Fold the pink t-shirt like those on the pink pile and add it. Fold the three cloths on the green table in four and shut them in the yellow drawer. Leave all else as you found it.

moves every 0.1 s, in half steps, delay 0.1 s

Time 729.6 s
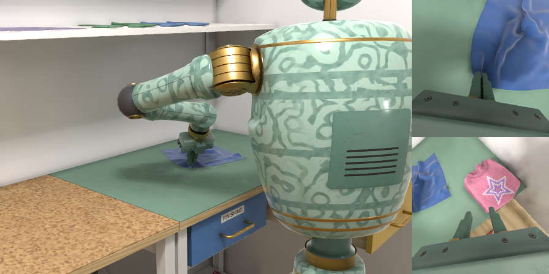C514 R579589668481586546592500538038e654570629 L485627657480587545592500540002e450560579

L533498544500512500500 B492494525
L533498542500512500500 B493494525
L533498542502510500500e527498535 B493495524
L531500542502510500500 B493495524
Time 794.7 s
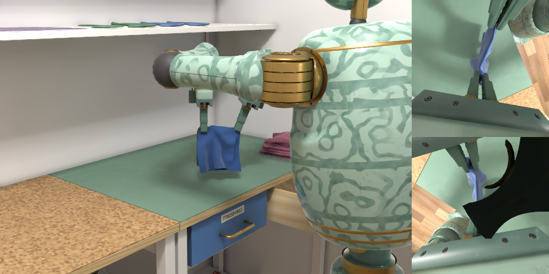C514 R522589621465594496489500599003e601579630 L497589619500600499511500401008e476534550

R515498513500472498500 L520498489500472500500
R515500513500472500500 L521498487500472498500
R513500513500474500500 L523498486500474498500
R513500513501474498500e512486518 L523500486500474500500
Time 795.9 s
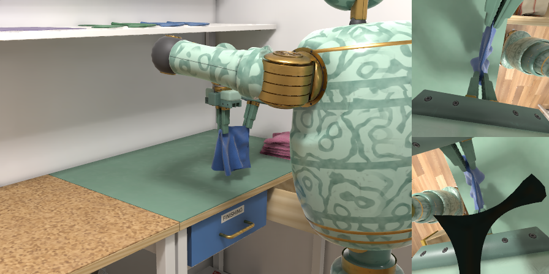C514 R530589629476595478433500574003e606573636 L511589612500600500567500426008e476525549

R510500508502472500500 L527498492500474500500
R510498508502472500500e505482513 L527500492500474500500
R510498508502474500500e506480515 L527498492500472500500
R510498508500474500500e503480512 L529498493500472500500
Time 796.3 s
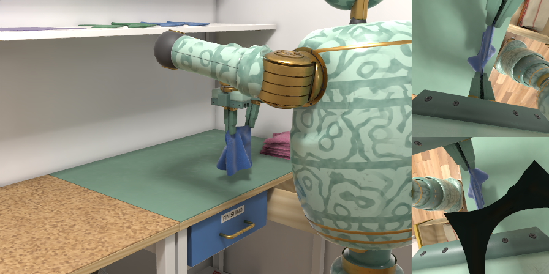C514 R533589631481595474419500558003e607570638 L517589610500600500581500442003e478522550

R508498506500472500500e503478512 L529498493498474499490
R508498506502472500500 L531498493498474499500
R508500506502472500500 L532500495500472500500
R507500504502472500500e498480509 L530498495500472502500
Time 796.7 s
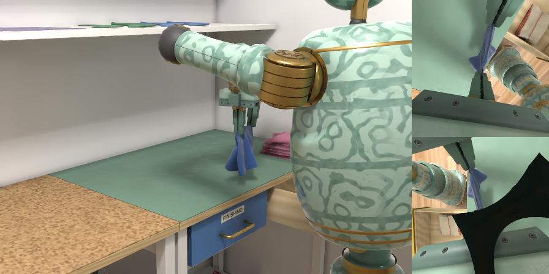C514 R534589633486595471409500542003e607567640 L523589609500600499590499457003e480520552

R507498502502474500500 L530498495500474500500
R507498502500480500500 L526498496500480500500
R502498501500484500500 L518500498500484500500
Re499490504 L508498498
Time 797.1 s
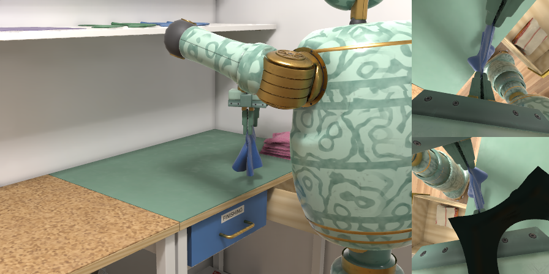C514 R535589633492595470403499523003e606563641 L529589608500600500597500476003e484516555

R502500500 L503498497
hold
hold
hold
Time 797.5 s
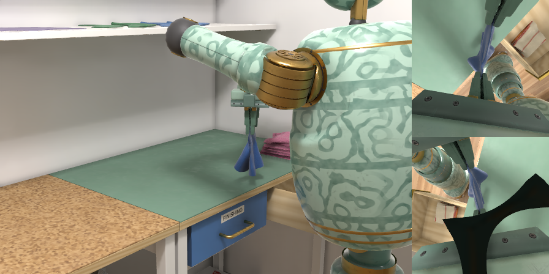C514 R536589634493595470402500521003e606563642 L530589608500600500598500478003e484516555

B500500498
B500500489
B500500475
B500500460
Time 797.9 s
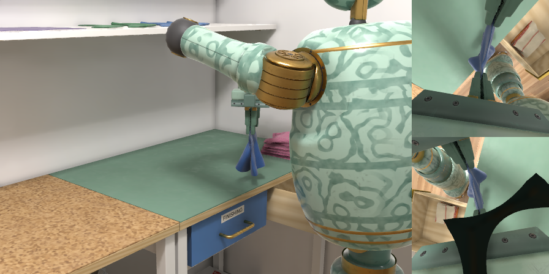C514 R538589635492595470403500524003e611562641 L532589609500600500597500476003e485516559

B500500448
B500500438
B500500432
B500500428
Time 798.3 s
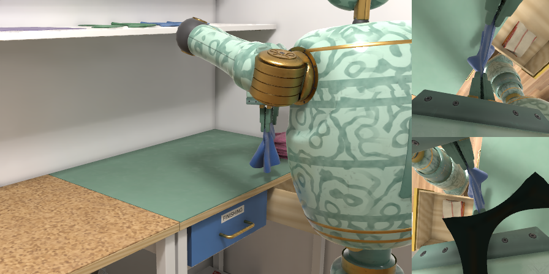C514 R558589643487595471408500539003e632563636 L547589619500600500592500460003e494516578

B500500430
B500500432
B500500439
B500500449
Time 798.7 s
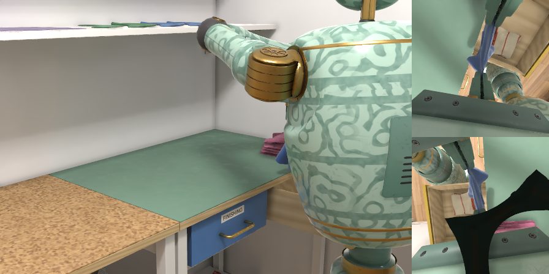C514 R584589648482595475418499558003e655563626 L569589626500600500582500442003e507516597

B500500461
B500500475
B500500489
hold
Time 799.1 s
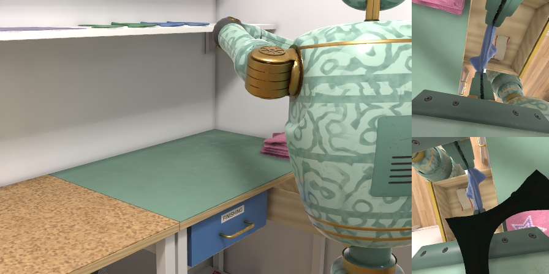C514 R597589648479595477424499565003e663563621 L579589628500600500575500434003e514516604

hold
hold
hold
hold
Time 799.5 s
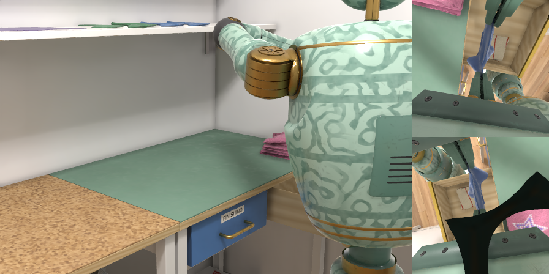C514 R597589648479595477425500566003e663562621 L580589628500600500575500434003e514516604

hold
hold
hold
hold
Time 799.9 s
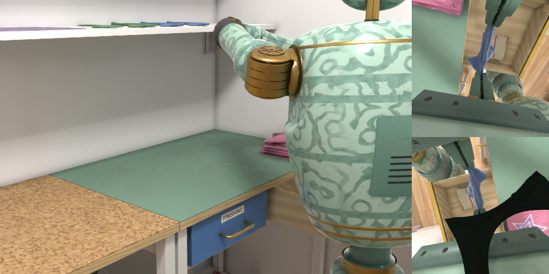C514 R597589648479595477425500566003e663563621 L580589628500600500575500434003e514516604

hold
hold
hold
hold
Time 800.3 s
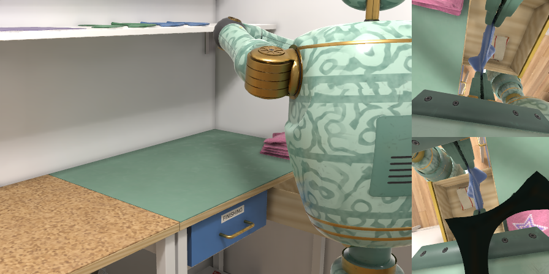C514 R597589648479595477425500566003e663563621 L580589628500600500575500434003e514516604

hold
hold
hold
hold
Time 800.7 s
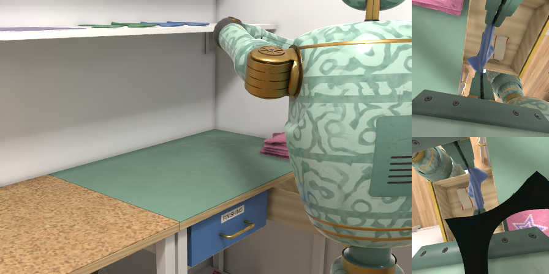C514 R597589648479595477425500566003e663563621 L580589628500600500575500434003e514516604

hold
hold
R500504500 L500504500498500500500
R498510500 L498510500497500503500
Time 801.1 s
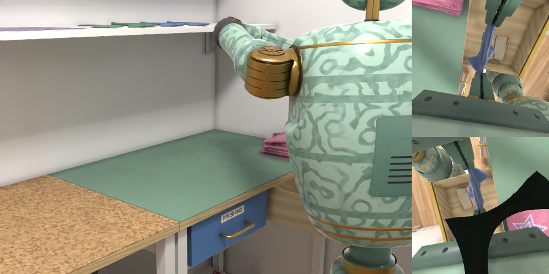C514 R597589648479595477425500566003e663563621 L580589628500600500575500434003e514517604

R496518501 L496518501495500505500
R496522501500500502500 L494522501496500507500
R496524501 L494524501496500507500
R495522503 L494522501496500507500
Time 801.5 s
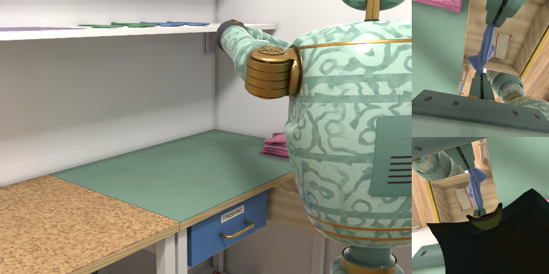C514 R596593649479595477425499566003e662566620 L579593629496600496575501434003e517519605

R494524501502500501500 L494522501494500508500
R494524501 L494524499494500508500
R497522503 L496524501496500507500
R497522503500502502500 L496524501496500507500
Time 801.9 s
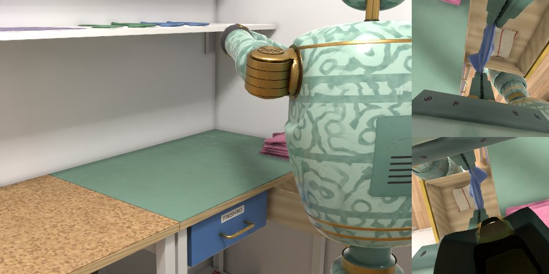C514 R595599649478595477424498565003e660570618 L578599629490599492576502435003e520522607

R496524501 L494522501494500508500
R494522501500500502500 L494522501494500508500
R497518503 L496518501495500505500
R499512502e490514492 L496512501
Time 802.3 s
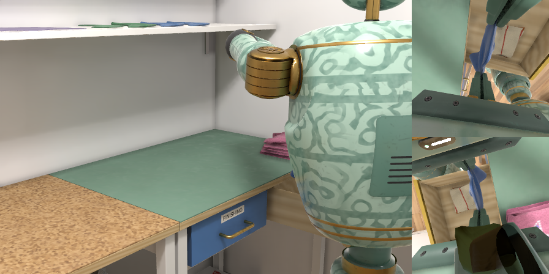C514 R594604650476594477425497566003e658574616 L577604630485598487576503435003e524526607

R498506500 L498506499499500502500
hold
L500500498
hold
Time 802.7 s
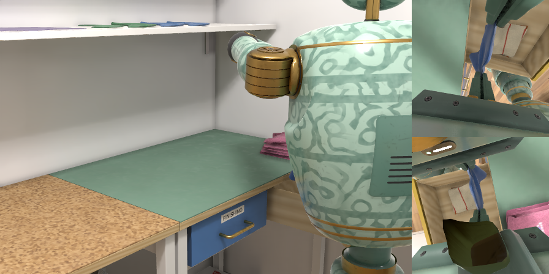C514 R593605650476594477425497566003e657575616 L576605630484598486576503435003e524526608

hold
hold
hold
hold
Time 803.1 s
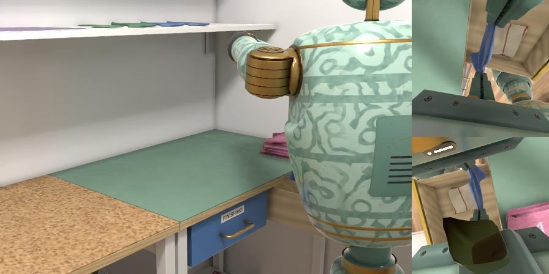C514 R593605650476594477425497566003e657575616 L576605630484598486576503435003e524526608

R502504500 L500504500
R500508500500500502500 L500510500500502502500
R500514502 L500516500499502504500
R501520504499500504500 L499520502499500504500
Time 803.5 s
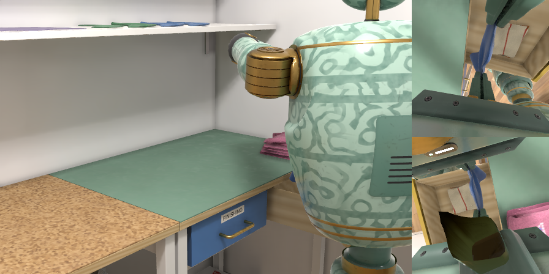C514 R593607650475594477424496565003e657576615 L576607631482597486575504434003e526528608

R501524504 L499522502499500504500
R500522502501500504500 L500522502499500504500
R500520500501500504500 L500522500499500504500
R502522500499500504500 L500522500499500504500
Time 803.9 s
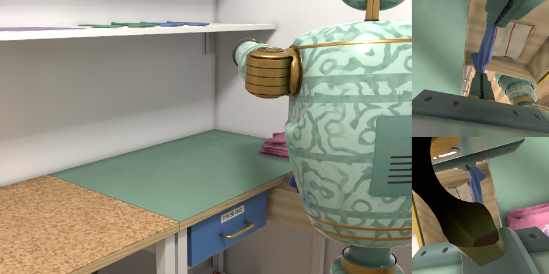C514 R594612651472593477425494565003e656580613 L576612631480597485575506434003e528531608

R500522500 L500524498501500504500
R500522500501500504500 L500524498501500504500
R502522500503500503500 L501522498501500504500
R503524497505502503500 L501522498503500503500
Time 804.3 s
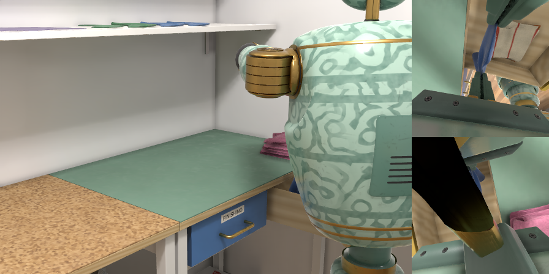C514 R594617651470592477425492565003e656583610 L576618631477596486575508435003e531535608

R503522497505502503500 L501522498503502505500
R503520497503500503500 L503522495503502505500
R505520497503500503500 L505522495503500503500
R509520494e504520483 L506520492502500501500
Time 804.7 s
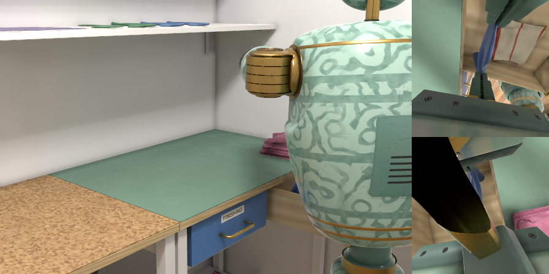C514 R594622651467592479425488565003e657587607 L577623631474596488575512434003e533538608

R512518491502500501500 L510516489502500501500
R511516487502500501500 L511514487
R514512489 L513514487500500502500
R514512489 L513514487500500502500
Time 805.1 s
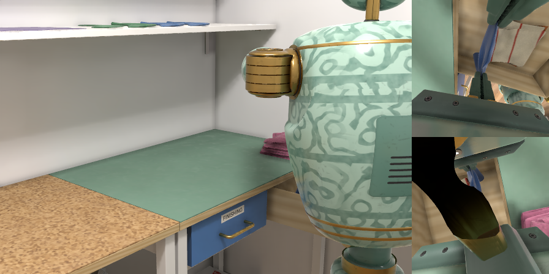C514 R597626648466592480425486565003e659591603 L579626629473596489575514435003e536540608

R515512486500500502500 L515512486502500501500
R517512486502500501500 L515510486
R515510486 L515510484
R515510486 L515510484502500500500
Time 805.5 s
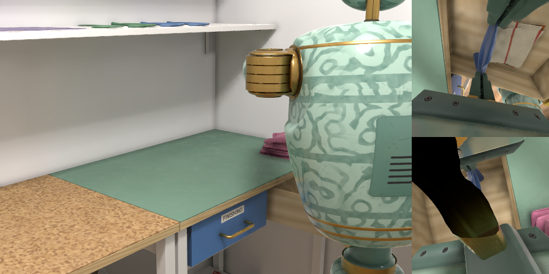C514 R600629646465592481425485565003e663593600 L583629626473596490575515435003e539542608

R515510486500500502500 L515512484
R515510486 L515512484502502501500
R518512488 L515512486502502500500
R518514488502500500500 L515512486e505514497
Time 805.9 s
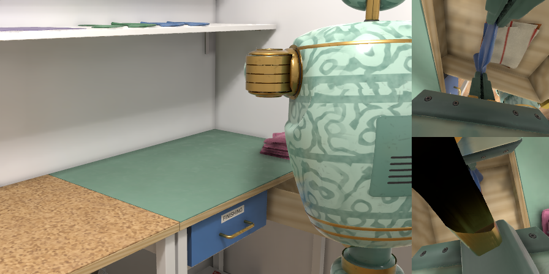C514 R604632643464592481425484565003e666595596 L586632623473596492574516435003e542543607

R515512486 L513512487503500497500e501520498
R513512487501502498500 L513512487e501520498
R514514489 L513514487503500497500
R516514488501500498500 L513514487
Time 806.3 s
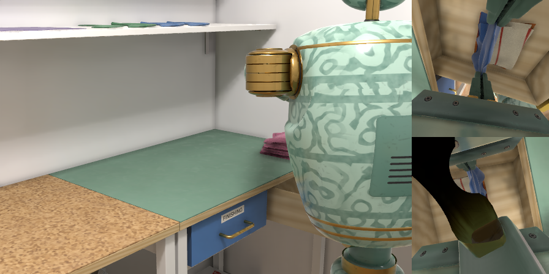C514 R607635640465592483426484565003e669597593 L589635620475597494574516435003e542547607

R516512488 L513514487502500500500
R515514486502500500500 L515514484504500499500e505520495
R516514488 L513514487503502497500e499526494
R514514489501502498500 L513514487e501524494
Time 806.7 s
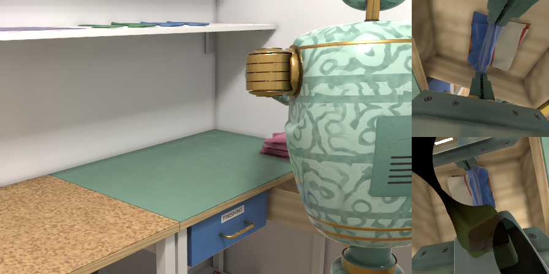C514 R610638637466592483425484565003e672598589 L592638617476597497574516435003e543551606

R510512491 L510512489e503516495
R509508494 L506508492502500500500
R505504497 L503504495
R501500498502500500500
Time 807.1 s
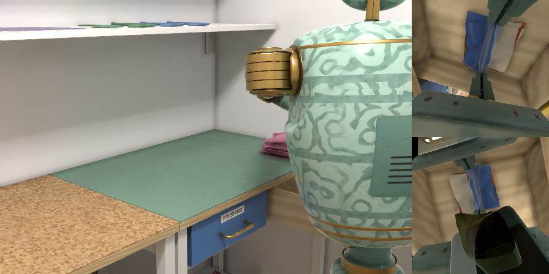C514 R612640636466593484426484565003e673599587 L594640616477597497574516435003e544553605

hold
hold
R501502498 L503502495
R505506497 L504506493
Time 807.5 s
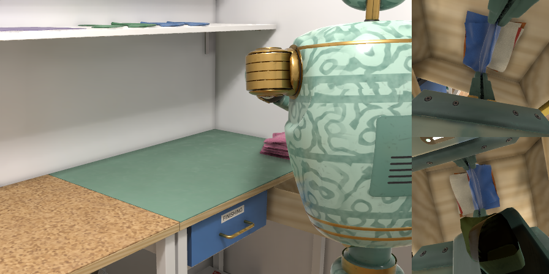C514 R612640635467593484426484565003e674599587 L594641616477597497574516435003e544554605

R509510494 L508510490501502498500
R512514491 L510512489503502497500
R514514489e504508483 L511514487503500497500
R512514489501500498500e502508483 L513514487503500497500e502522493
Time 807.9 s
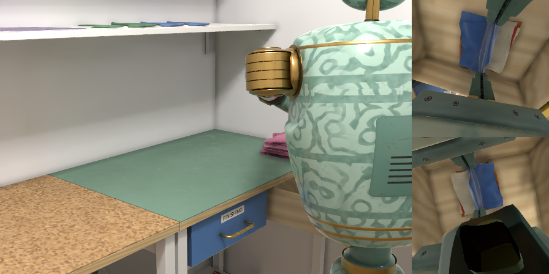C514 R614643634466593484426484565003e675601584 L597643614479598499574516435003e545555604

R512516489e505506485 L511514487503500497500e500528492
R512514491e507506486 L509514487503500497500e500524492
R512514491 L511516487503502497500e502518493
R512516489 L511516487503502497500
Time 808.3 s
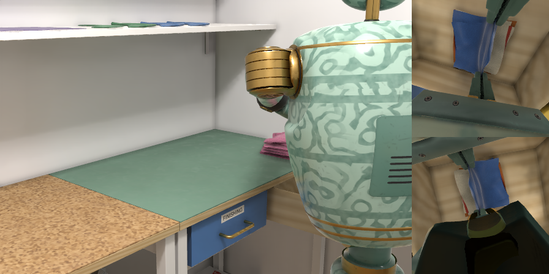C514 R616646632467593484425485565003e676602581 L599646612481598502574516435003e545560603

R514516489501502498500 L512514489501500496500
R514514490 L512514489501500496500
R512514491501500498500 L511516487503502495500
R512516489 L511516487e500524490
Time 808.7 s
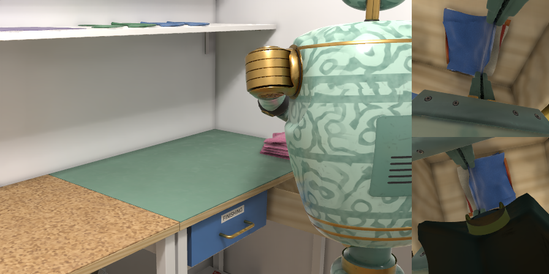C514 R619650629468594485425485565003e678603578 L602650609484599504574514435003e546563602

R510512491501500498500 L510512489501500498500e497526488
R507508494 L506508492501500498500e496520491
L503504495e497512495
R502502500500500498500
